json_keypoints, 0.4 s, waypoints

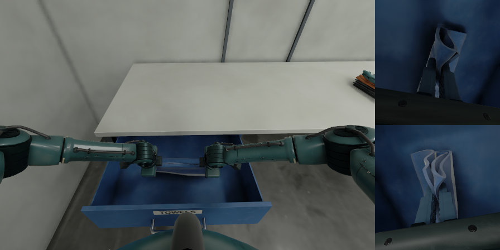R 515 -87 739, 43 2 -90, -90 -2 -43, 7. L 518 143 733, 39 2 -92, 92 0 39, 7. Base. Head 0 42. Camera 113 0 1334, 74 0 -67, 0 -100 0
{"right": {"points": [463.0, -89.3, 847.2, 527.3, -86.6, 745.1, 502.9, -87.1, 733.3]}, "left": {"points": [470.8, 141.3, 843.4, 530.6, 143.3, 738.5, 505.7, 143.2, 727.7]}, "base": [0.0, 0.0, 0.000], "head": [0.000, 0.731]}

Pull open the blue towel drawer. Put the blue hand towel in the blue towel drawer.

{"right": {"points": [438.4, -90.0, 820.1, 491.7, -87.7, 711.9, 469.0, -88.2, 703.4]}, "left": {"points": [443.6, 140.1, 816.4, 496.9, 142.0, 708.2, 474.1, 141.9, 699.7]}, "base": [0.2, 0.0, 0.000], "head": [0.000, 0.729]}
